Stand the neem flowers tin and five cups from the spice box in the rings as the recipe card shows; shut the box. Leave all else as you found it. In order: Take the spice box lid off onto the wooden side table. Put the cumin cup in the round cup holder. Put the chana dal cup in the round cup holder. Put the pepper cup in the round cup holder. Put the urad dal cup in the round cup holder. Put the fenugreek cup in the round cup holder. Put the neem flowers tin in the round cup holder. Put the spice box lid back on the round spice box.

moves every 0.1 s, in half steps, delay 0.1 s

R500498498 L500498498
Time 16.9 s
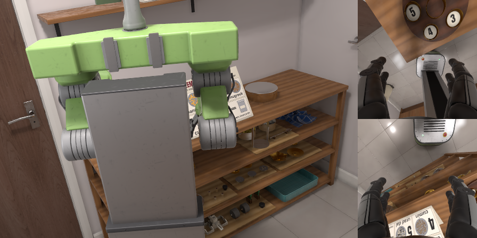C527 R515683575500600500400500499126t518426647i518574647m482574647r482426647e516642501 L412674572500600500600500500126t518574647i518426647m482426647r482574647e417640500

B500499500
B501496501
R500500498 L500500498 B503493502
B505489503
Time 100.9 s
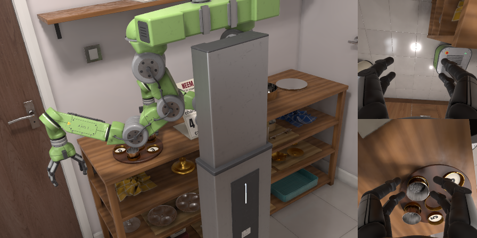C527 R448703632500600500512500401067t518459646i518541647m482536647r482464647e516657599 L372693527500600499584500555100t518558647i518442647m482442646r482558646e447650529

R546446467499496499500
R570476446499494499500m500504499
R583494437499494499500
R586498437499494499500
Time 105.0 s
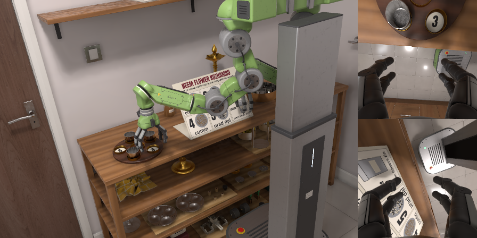C527 R570693653500600500522500402066t518459646i518541647m482541646r482459647e636658630 L455693578500600499584501555100t518558647i518442647m482442646r482558646e526650578

B499447500
B499453500
B500459500
B500466500
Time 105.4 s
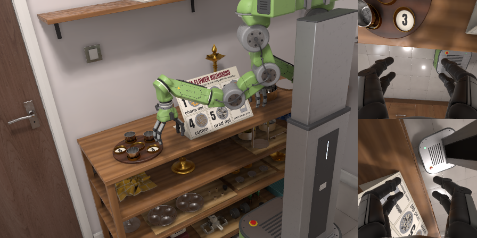C527 R589693665500600500522500402066t518459646i518541647m482541646r482459647e656658642 L473693590500600499584501555100t518558647i518442647m482442646r482558646e546650590

B500473500
B500481500
B500489500
hold
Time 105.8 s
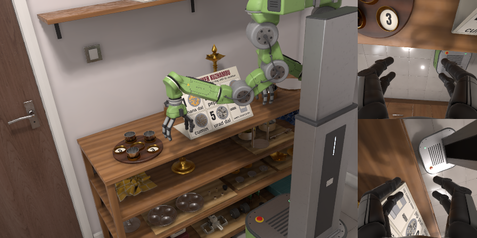C527 R598693671500600500522500402066t518459646i518541647m482541646r482459647e666658649 L483692596499600499584501555100t518558647i518442647m482442646r482558646e556650597

hold
hold
hold
hold
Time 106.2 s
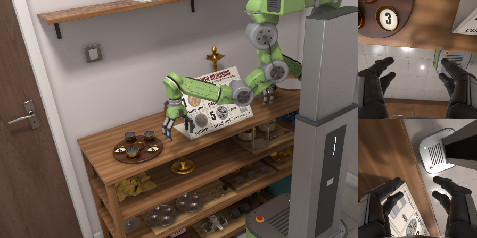C527 R598693670500600500522500402066t518459646i518541647m482541646r482459647e667658649 L482693595500600500584500555100t518558647i518442647m482442646r482558646e557650597

hold
R514500520500506500500
R520498541500510500500e506492494
R527498563500516500500
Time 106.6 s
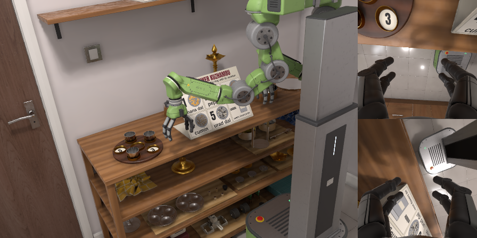C527 R600693674500600500519500402066t518459646i518541647m482541646r482459647e667658649 L482693596500600499584500555100t518558647i518442647m482442646r482558646e557650597

R530500580500520500500
R519500592501522501500
R505500601503522500500
R495498605501522499500
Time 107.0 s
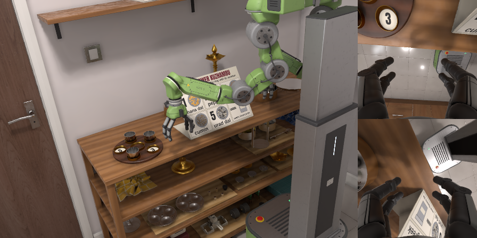C527 R604693691500600499505499400066t518459646i518541647m482541646r482459647e664657649 L482693595500600500584500555100t518558647i518442647m482442646r482558646e557650597

R487498604501522499500
R484498604503522500500
R484498604503524500500
R484496604503524500500
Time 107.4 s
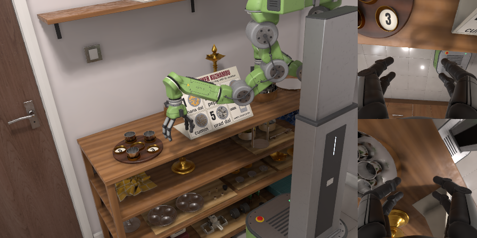C527 R601693714501600499488499401066t518459646i518541647m482541646r482459647e652656660 L482693596500600499584500555100t518558647i518442647m482442646r482558646e557650597

R484496602504522501500
R485498603504522501500
R482500603501522501500
R482506603501522501500
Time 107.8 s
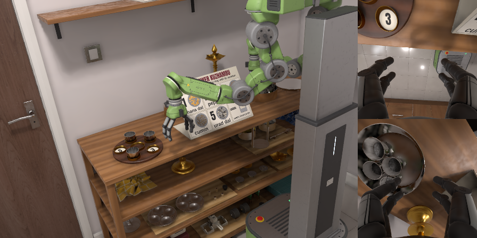C527 R597694736500600499471499404066t518459646i518541647m482541646r482459647e642654676 L482693596500600499584500555100t518558647i518442647m482442646r482558646e557650597

R484514599504522501500
R487524585504524501500
R489528569503522503500
R492526549503518503500
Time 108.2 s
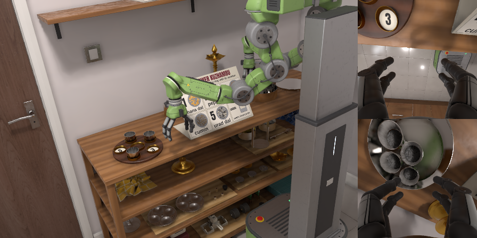C527 R594698756500600499456499410066t518459646i518541647m482542646r482459647e635650692 L482693596500600499584500555100t518558647i518442647m482442646r482558646e557650597

R494518531503514500500
R498510513503508500500
R500502503
hold
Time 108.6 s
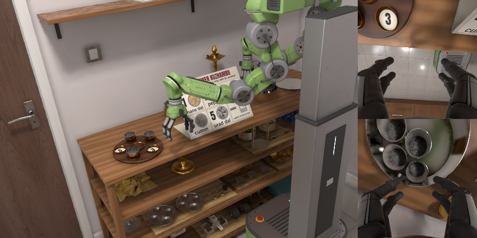C527 R593702762500600499448500414066t518459646i518541647m482542646r482459647e633647697 L482693596500600499584500555100t518558647i518442647m482442646r482558646e557650597

hold
hold
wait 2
R500498497
hold
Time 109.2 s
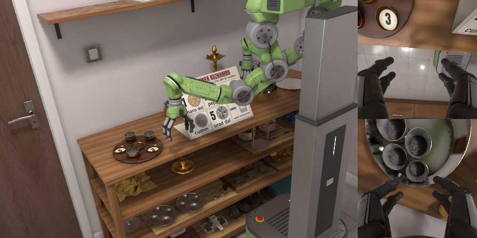C527 R593702762500600500448500414066t518459646i518541647m482542646r482459647e633648697 L482693596500600499584500555100t518558647i518442647m482442646r482558646e557650597

R501498499
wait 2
R506510500
R509524497
R509534497
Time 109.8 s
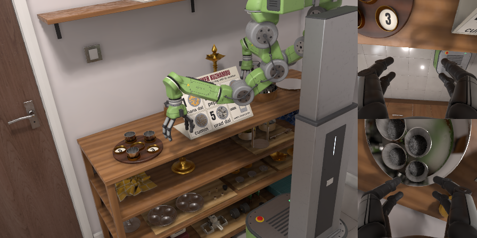C527 R593703762500600500448500414066t518459646i518541647m482542646r482459647e633648697 L482693596500600499584500555100t518558647i518442647m482442646r482558646e557650597

R506538497
R504532499
R503528497
R501518499
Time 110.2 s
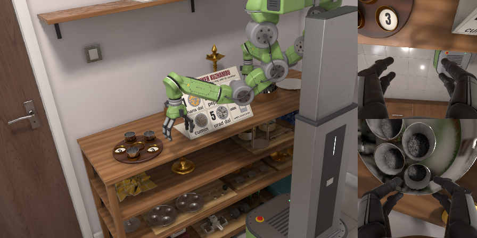C527 R594710762500600500448500414066t518459646i518541647m482542646r482459647e634649696 L482693596500600499584500555100t518558647i518442647m482442646r482558646e557650597

R501512499
hold
hold
hold
